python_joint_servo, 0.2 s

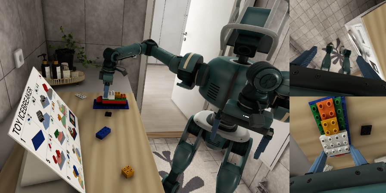R joints 74 114 -75 110 -88 84 -136, 258 -575 87, 7 -7 -100, 74 68 0, 62. L joints 116 26 -94 93 -67 96 -112, 438 79 222, 0 0 -100, 0 -100 0, 110. Torso joints 371. Base. Camera 957 57 562, -78 -43 -45, -53 84 12
right.servo_j([1.298, 1.995, -1.311, 1.913, -1.531, 1.470, -2.378])
right.gripper.move(0.062)
left.servo_j([2.019, 0.456, -1.632, 1.632, -1.162, 1.681, -1.955])
left.gripper.move(0.110)
torso.move(0.371)
base.move(0.000, 0.000, 0.000)

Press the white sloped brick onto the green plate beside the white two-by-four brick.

right.servo_j([1.289, 1.991, -1.337, 1.909, -1.538, 1.439, -2.378])
right.gripper.move(0.054)
left.servo_j([2.018, 0.450, -1.633, 1.626, -1.162, 1.682, -1.955])
